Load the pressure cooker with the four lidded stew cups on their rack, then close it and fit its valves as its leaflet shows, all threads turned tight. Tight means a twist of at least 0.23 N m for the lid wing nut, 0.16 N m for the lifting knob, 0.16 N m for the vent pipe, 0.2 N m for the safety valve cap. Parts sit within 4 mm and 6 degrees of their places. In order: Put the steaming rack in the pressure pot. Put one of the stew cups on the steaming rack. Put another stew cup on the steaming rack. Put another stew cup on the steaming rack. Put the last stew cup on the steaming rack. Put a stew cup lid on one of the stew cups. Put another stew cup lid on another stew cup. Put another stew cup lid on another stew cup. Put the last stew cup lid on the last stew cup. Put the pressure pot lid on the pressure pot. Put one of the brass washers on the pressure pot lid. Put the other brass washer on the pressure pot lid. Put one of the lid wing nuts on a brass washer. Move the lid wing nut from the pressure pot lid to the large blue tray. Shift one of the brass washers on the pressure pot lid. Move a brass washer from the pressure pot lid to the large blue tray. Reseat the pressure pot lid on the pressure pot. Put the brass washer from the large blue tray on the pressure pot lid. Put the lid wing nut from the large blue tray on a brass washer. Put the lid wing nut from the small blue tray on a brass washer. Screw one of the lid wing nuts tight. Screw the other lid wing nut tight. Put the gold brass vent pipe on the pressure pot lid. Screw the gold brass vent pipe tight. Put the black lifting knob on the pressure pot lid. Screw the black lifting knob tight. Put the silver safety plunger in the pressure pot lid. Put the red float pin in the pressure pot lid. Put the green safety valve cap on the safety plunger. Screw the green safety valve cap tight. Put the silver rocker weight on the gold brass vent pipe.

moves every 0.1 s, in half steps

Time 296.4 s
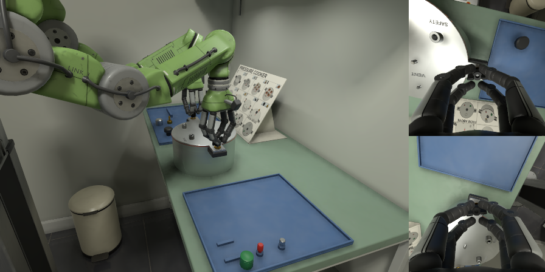C524 R510577420500600500418500443005t518489647i518510647m482510647r482490647e459527363 L489577484500600500454500589005t518511647i518489647m482490646r482510647e425538447

R499500498500500500500 L499498498500500500500
R499500498
R499498498500508500500 L499498498500508500500
R499498498500550500500 L499498498500550500500
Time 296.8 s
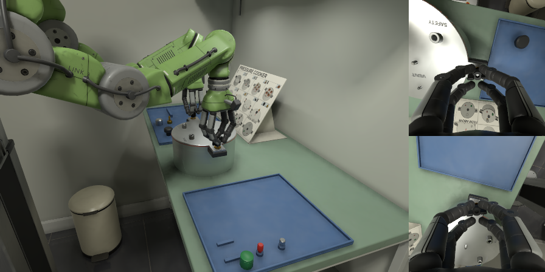C524 R510577420500600500417500444005t518489647i518510647m482510647r482490647e460527363 L489577485500600500455500589005t518511647i518489647m482490646r482510647e425538447

R498498496500596500500 L497498499500596500500
R498500496500620500500 L497498499500620500500
R499498498500626500500 L497498497500626500500
R499500498500628500500r500499500 L498498496500626500500
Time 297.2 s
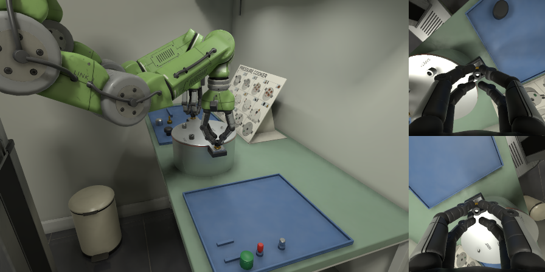C524 R510577420500600500404500527005t518489647i518510647m482510647r482490647e460530364 L489577485500600500539500592005t518511647i518489647m482490646r482510647e425536447

R499500498500628500500 L499498498500626500500t501500500
R498500496500626500500 L499500498499626498500m500499501
R498498496501626502500 L499498498499628498500
R498498496501626502500i500501499 L498498496501628497500
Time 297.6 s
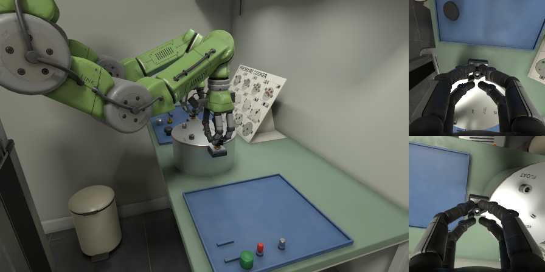C524 R510577420500600501461499592005t518489647i518510647m482510647r482490646e460534364 L489577485500600499596500527004t519510646i518489647m482489647r482510647e424532447

R499498498500626500500r500498500 L498498496502626499500
R497500499500626500500 L498500496500626500500
R497500499500626500500 L498500496500626500500t499501501
R499498498501628502500i500500501 L499498498500626500500t499502501
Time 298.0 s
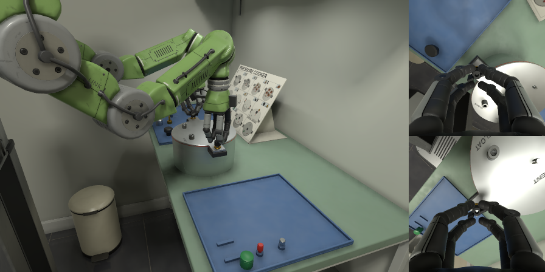C524 R510577420500600500547500588006t518489647i518511646m482510647r482490646e461537365 L489577485500600500581500442003t519509646i518489647m482489647r482510647e423529446

R498498496501628502500r500498501 L499498498500626500500
R498498496500626500500 L498498496499628498500
R498498496500610500500 L498498496499612498500
R499490498500526500500 L497490497500526500500t499502501m500501499
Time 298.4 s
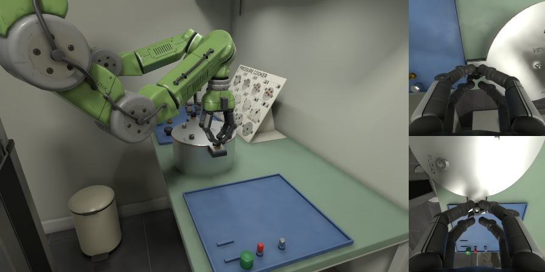C524 R510577420500600501596500528006t518489647i518511647m482510647r482489647e462540366 L489577485500600500515500401004t518510647i518489647m482489647r482510647e423525446

R498482496500436500500 L497482499500436500500
R497478499500384500500r500501500 L499476498500384500500t500502500
R497480499500374500500 L499480498501374502500t501500499
R499488498500374500500 L499486498501374502500t501499499
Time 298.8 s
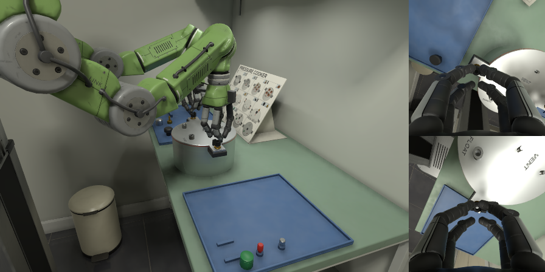C524 R510573420500600500549500587006t518489647i518511647m482510647r482489647e462536366 L489573484500600500581500441006t518512647i518489647m482490646r482510647e424526446

R499496498500374500500 L499496498500374500500
R499498498500374500500 L499498498500374500500
R499498498502374499500 L497498499500374500500
R498498496502374499500 L499498498501374502500
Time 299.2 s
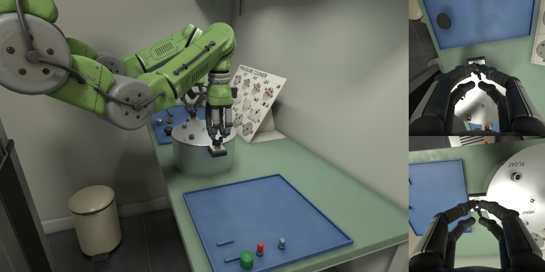C524 R510573420499600501463499593006t518489647i518511647m482510647r482489647e461532365 L489572485500600500597500526005t519511646i518489647m482490646r482510647e424530447

R498500496500374500500 L499500498501374502500
R497498499499374498500 L499498498500374500500
R497500499499372498500 L497498499500374500500
R499498498502374499500e497492499 L497498499500374500500e503504501
